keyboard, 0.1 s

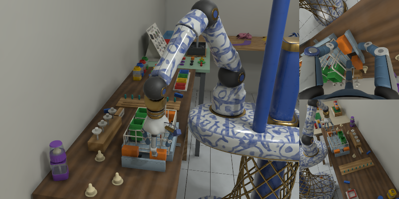R 23 572 857, 3 98 18, -95 9 -31, 62, tips 0 -41 147, 29 17 147, -36 21 147. Base. Camera 686, 0 41 91, 100 1 0

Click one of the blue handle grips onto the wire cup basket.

> a9 r18 w15 q3 x14 index -3 -2 0
